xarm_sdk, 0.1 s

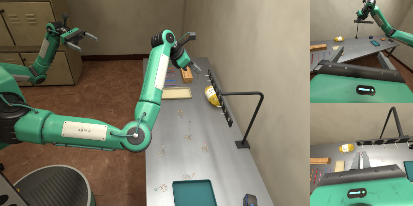R 724 -526 350, 58 -46 -68, -62 -79 0, 9. L 542 8 355, 22 -96 -17, -97 -22 -1, 110. Camera 12 -923 865, 56 50 -66, 67 -74 0
right.set_servo_cartesian([724.4, -526.5, 350.5, 179.7, -47.3, -38.0])
right.set_gripper_position(73)
left.set_servo_cartesian([542.5, 8.4, 355.4, -176.4, -80.0, -80.6])
left.set_gripper_position(850)

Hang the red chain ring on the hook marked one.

right.set_servo_cartesian([727.7, -530.4, 344.3, 179.7, -47.3, -38.0])
right.set_gripper_position(71)
left.set_servo_cartesian([542.7, 8.3, 355.3, -176.1, -80.0, -80.9])
